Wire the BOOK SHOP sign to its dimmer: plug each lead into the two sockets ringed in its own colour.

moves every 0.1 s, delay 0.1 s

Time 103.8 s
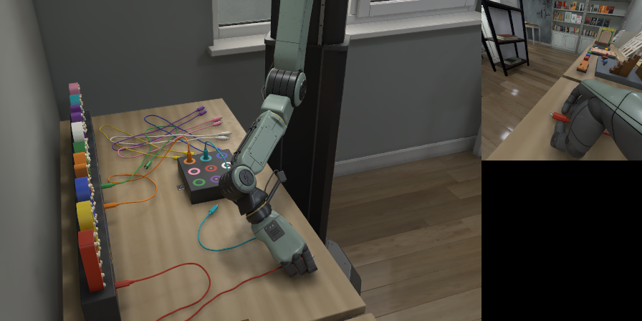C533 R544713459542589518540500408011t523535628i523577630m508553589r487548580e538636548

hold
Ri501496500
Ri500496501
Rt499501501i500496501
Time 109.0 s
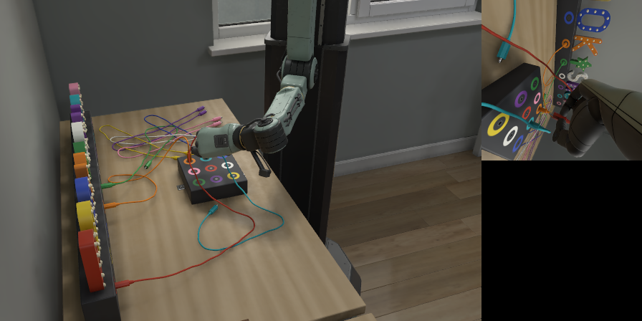C533 R484680542482544588402498481000t523542628i525567631m508554575r487552567e551638580

R497525516503505505500
R498517510501502502500
R499511504
R500506501t501516492i503485491r500500499
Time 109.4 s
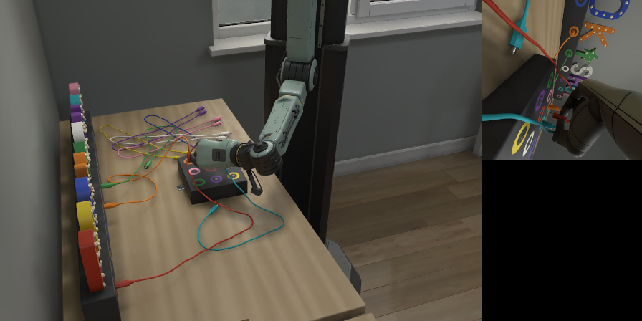C533 R483689547485539591401492487000t523542628i525567631m508554575r487552567e551639577

Rt501512495i502489494m500501499
Rt501509496i502491495
hold
Rm500500501
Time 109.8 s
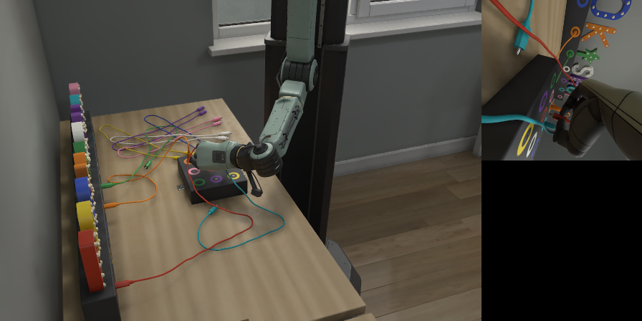C533 R483690547485540590401492487000t522541628i525567631m508555574r487552567e551639577

hold
hold
R501502502503500500500
R502504503505500499500
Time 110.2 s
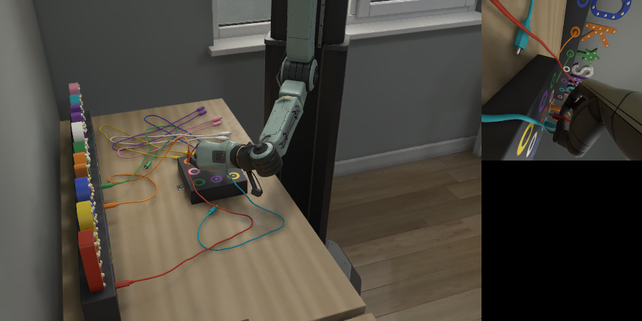C533 R483690547485539591401492487000t522541628i525567631m508555575r487552567e551639577

R502504501505500499500
R500504499504500499500
R500504499503500499500
R500503500
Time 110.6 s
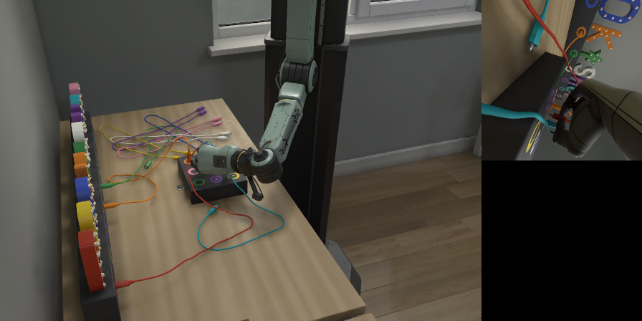C533 R483692548485533593401495486000t522541628i525567631m508555575r487552567e550639575

R500503500
R500503500
R500503500
R500504500t501510496i501490495r500500501
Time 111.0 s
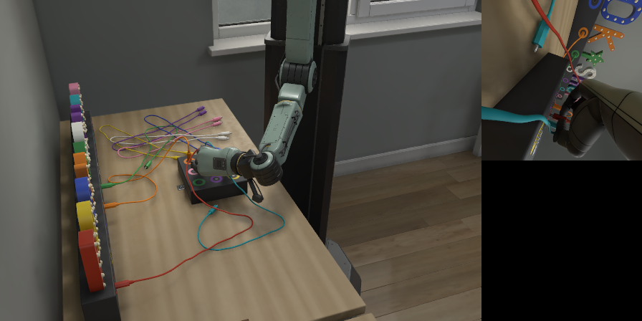C533 R483693548485532594401495486000t522541628i525567631m508555575r487552567e549639574

R500504500t502512495i502488494
R500505501t503514493i502486492
Rt504516492i503484491
R501504502t504517491i500482489
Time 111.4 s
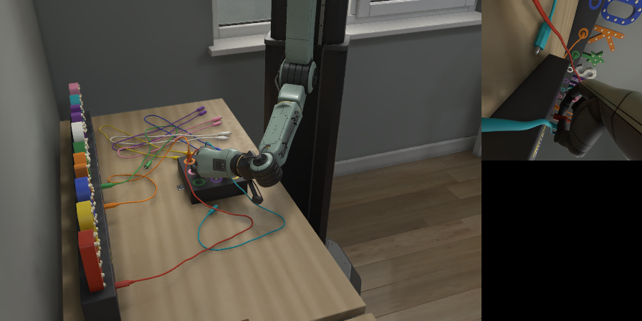C533 R483694547485533593401495486000t520542628i530567632m508555575r487552567e549639574

R502503501t505519490i500481487
hold
hold
R500503501
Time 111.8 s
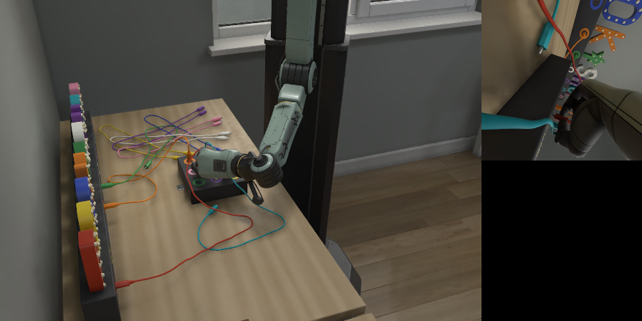C533 R484695548485532593401495486000t519542628i524567631m508555575r487552567e549639574

R500504501
R500505501
R500506501
R500507501
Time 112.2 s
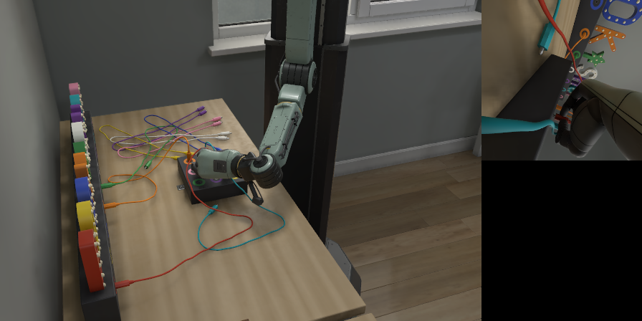C533 R484695548485533593401495486000t518543628i524567631m508555575r487552567e549639573

R500508501
R501508501
R500506501
R500507502
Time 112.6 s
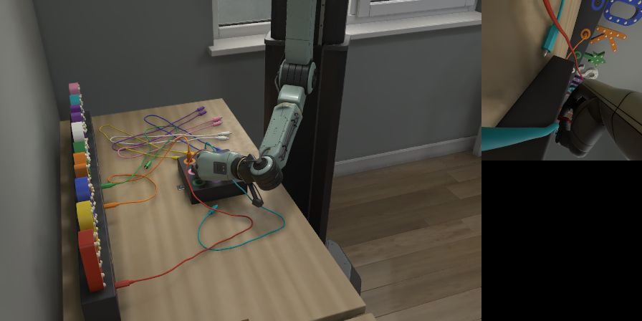C533 R484696547485533593401495486000t518543628i524567631m508555575r487552567e549639573

R500509501
R500510501
R500510502
hold
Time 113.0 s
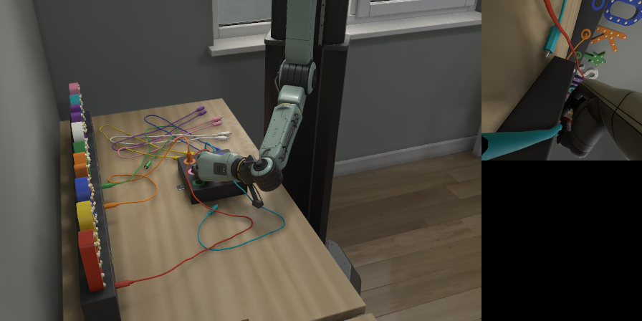C533 R484697547485533593401494486000t516543627i524567632m508555575r487552567e549639572

hold
hold
R500504502t509516492i504483489m500499501r500499501
R500501502t508507497i502493494m500499506r500498505
Rt505497501i499505498m500500509r500499506
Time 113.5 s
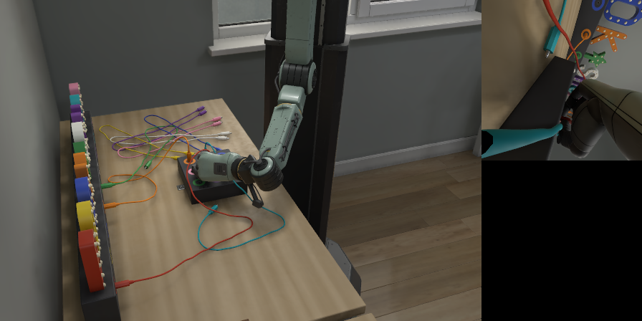C533 R484697547485533593401494486000t516543627i524567631m508554576r487551568e549639572

R500502501t505493502i499510499m500499512r500497509
R500501500t504492502i498510500m500498506r500498508
R499499498500500500500t503493501i499506501m500499505
R500498495t503495500i500501500r500500503
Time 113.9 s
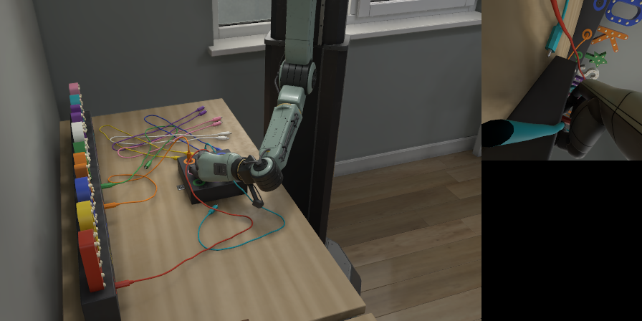C533 R484697548485533593401495486010t522536629i523577630m508552588r487548578e549639573

R502497491i500499500
R503492488
R502487486t500500501
R502483486t499502500
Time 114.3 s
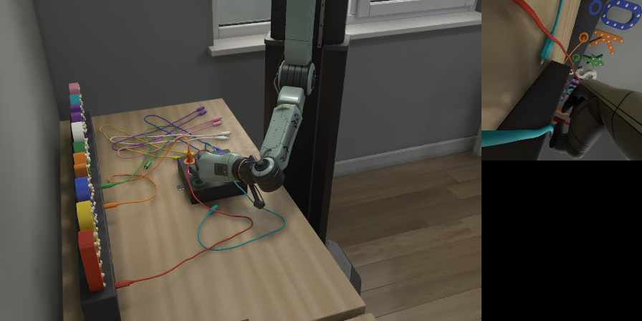C533 R484695543485533593401495486013t524533629i523577630m508552590r487548580e548639571

R502482487t498503500r500500499
R501487491
R501493496
R501497499
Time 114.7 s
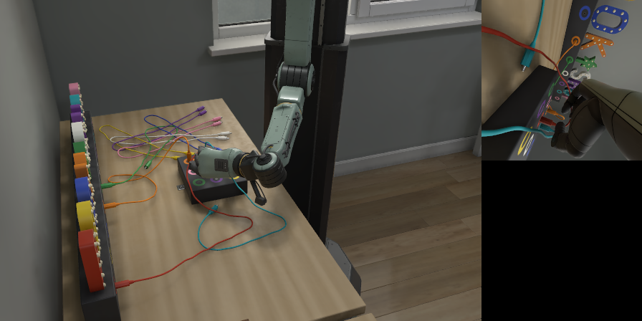C533 R485688539485533593401495486011t522535629i523577630m508552590r487548580e547639569

hold
hold
R500497500499498499500
R500491500498496499500
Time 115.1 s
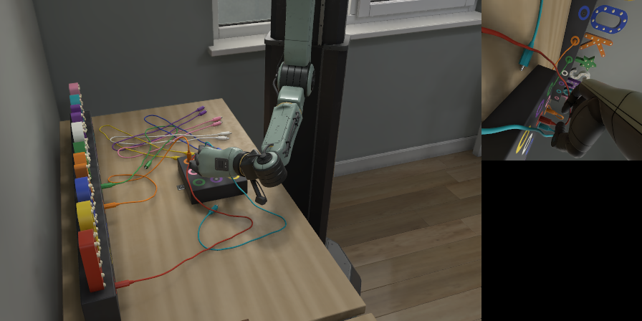C533 R485688538485533593401495486010t522535629i523577630m508552590r487548579e547639569

R499482501496494499500
R498473502493495499500
R493466506490501500500
R487465511488508501500
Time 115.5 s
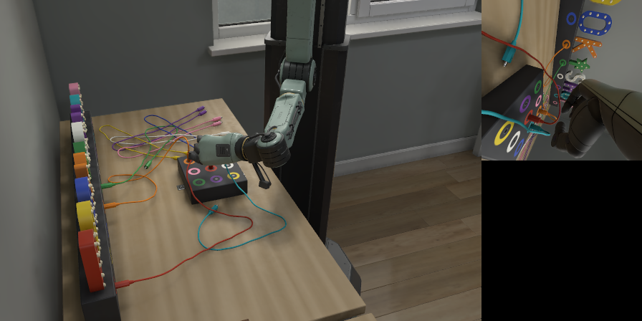C533 R484679539480541589402495480010t522535629i523577630m508552590r487548579e549639576

R480474516488513500500
R475485520489514499500
R472493522488513498500
R471496523486511497500
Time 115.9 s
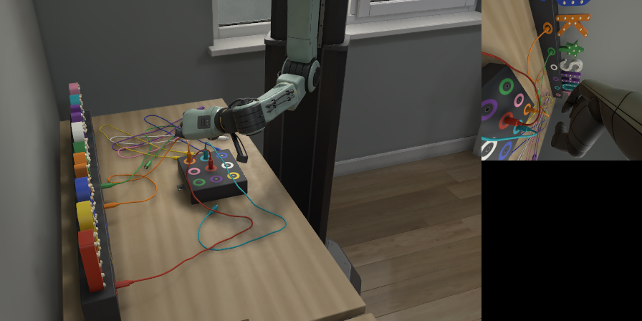C533 R476670546496558582400494499010t522535629i523577630m508552590r487548579e552639577

R472498522484508498500
R473499521483505500500
R475500521482503500500
R476500520482502500500
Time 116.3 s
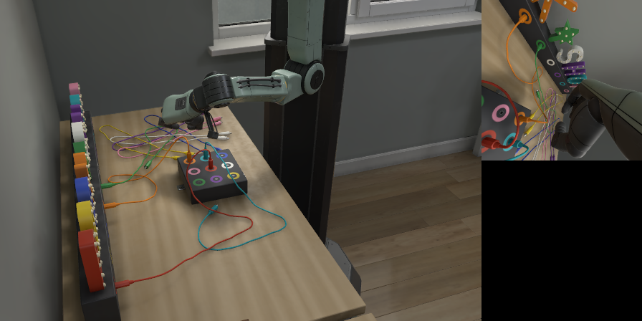C533 R464670555507576564401499511010t522535629i523577630m508552590r487548579e553639575

R477501519482502500500
R477503518482502500500
R477504518482502501500
R478505518482502501500
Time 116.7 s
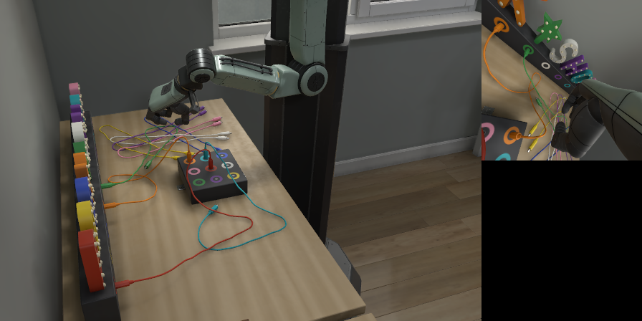C533 R454671562510591541401504514010t522535629i523577630m508552590r487548579e555639573

R479506518482501503500
R479508518482501505500
R480512517482501506500
R481516516483501507500
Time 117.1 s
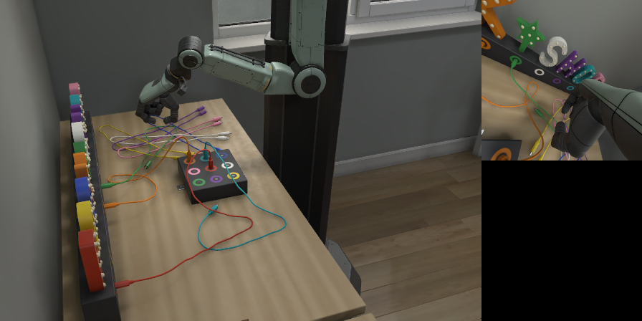C533 R445674569506599514401504515010t522535629i523577630m508552590r487548579e555639570

R484524514483502507500
R488531511482503506500
R493538507482504505500
R497543504482504504500
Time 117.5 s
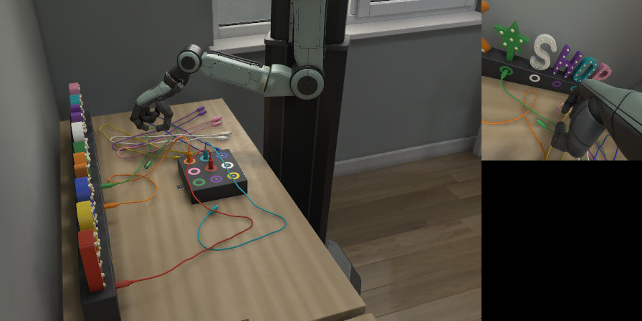C533 R438685573497599488402499518010t522535629i523577630m508552590r487548579e555639568

R499542503485504503500
R500537502488503501500
R500527501493502500500
R500517500
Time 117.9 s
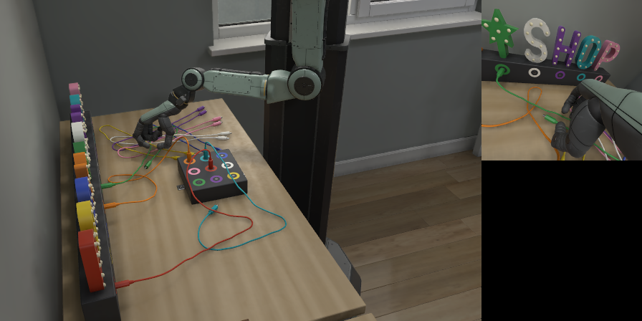C533 R438701574493594467403500522010t522535629i523577630m508552590r487548579e555639567

R501509499
R501505499
hold
hold
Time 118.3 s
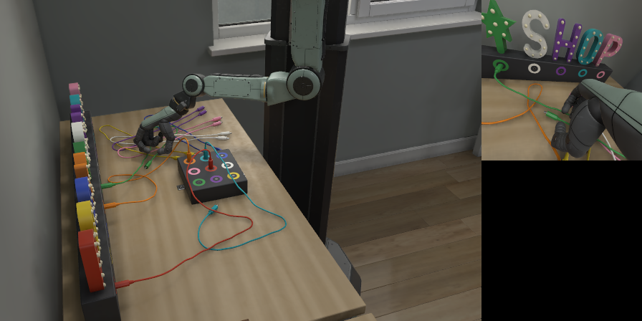C533 R438705573492594467403500523010t522535629i523577630m508552590r487548579e554639567

hold
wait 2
R498502496
R495505492
R494509490
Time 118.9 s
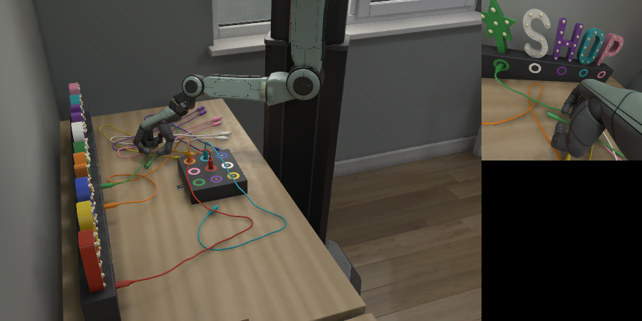C533 R437706572493594467403500523010t522535629i523577630m508552590r487548579e554639567

R494511491500501501500
R497512495
R499510498
R501507499500499500500
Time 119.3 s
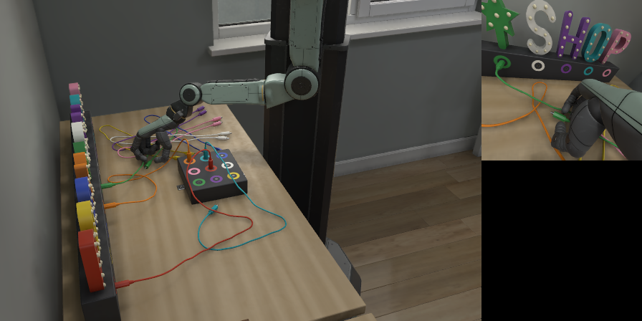C533 R435711569492594467403500524010t522535629i523577630m508552590r487548579e552639568

R501504500
R500504500
R499505500
R499505500
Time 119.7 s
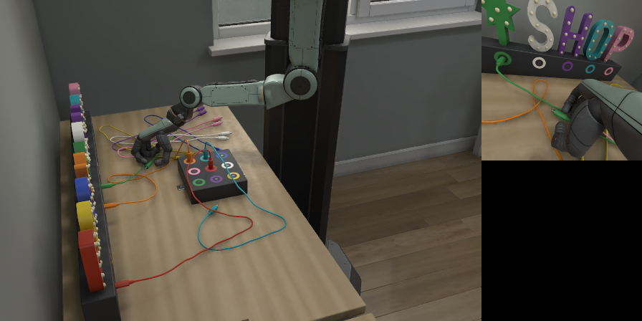C533 R435713569492594467403500523010t522535629i523577630m508552590r487548579e552639568

R499504500
hold
Ri499502502
hold
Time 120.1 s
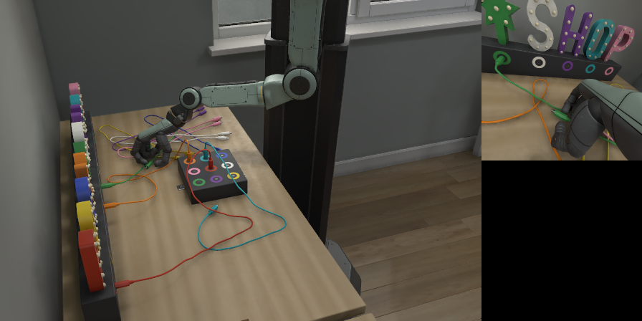C533 R435713569492594467403499523009t522535629i524576629m508552590r487548579e551639568

hold
Rt500501500i500500502
Rt500504500i500496501
Rt500505500
Ri500496501
Ri500500501
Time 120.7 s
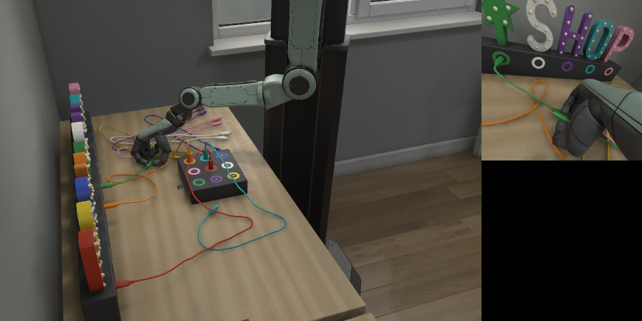C533 R434713569491594467403499523004t522540629i524573630m508552590r487548579e551639568

Rt500502500i500501500
R503504499t500503500
Rt500504500
Rt500504500
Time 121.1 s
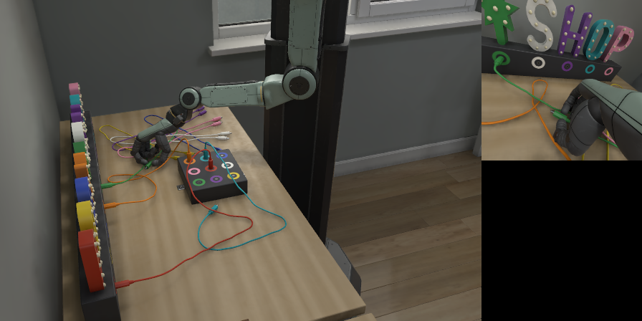C533 R434713569491594467403499523002t522542629i524573630m508552590r487548579e551639568

Rt500502499i500498500
Rt501508495i501491496m500500497r500501497
Rt502515491i503484492m500499496r500500496
Rt502516490i503483491
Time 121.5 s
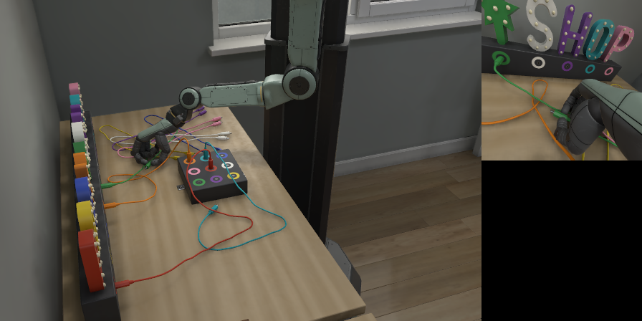C533 R434713569491594467403499523000t522545628i524572629m508552588r487549578e551639568

Ri503484492m500500496r500500497
Rm500500496r500500497
R503500499m500500496r500500497
R502498499m500500496r500501497
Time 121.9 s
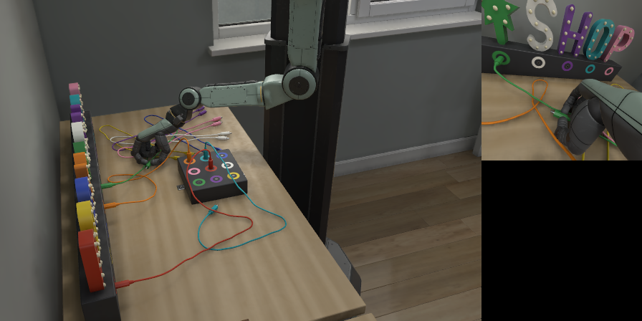C533 R434713569491594467403499523000t522546627i524572629m508552583r487548574e551639568

R501495499m500500496r500501497
R500492500t502512494i502487494m500500496r500501497
R500496500t502508496i502491496m500500496r500501497
Rt501506497i501493497m500501497r500501497
